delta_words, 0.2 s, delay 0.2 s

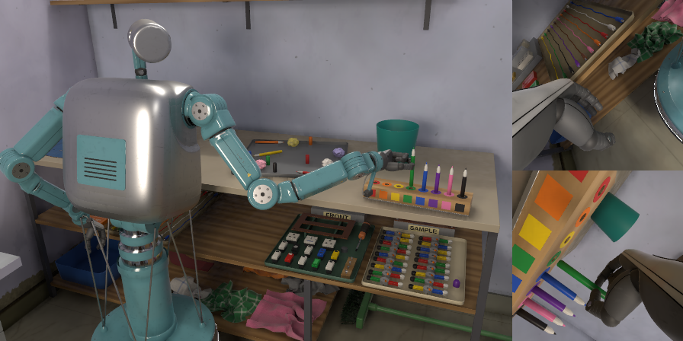R 474 564 1387, 99 8 -14, 14 -2 99, 0, tips 18 35 106, 19 55 108, 7 45 63. L -676 978 1634, -10 97 -24, -39 -26 -89, 46, tips 15 -16 124, 21 -77 125, 4 -77 125. Base. Camera 1456, -1 38 93, 100 4 0

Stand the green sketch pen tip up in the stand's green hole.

R right 1 down 2 tipaway 1 tipleft 1t502513493i503486490m500500500 L right 0 open 1t500500500i500500500m500500500 B500500500
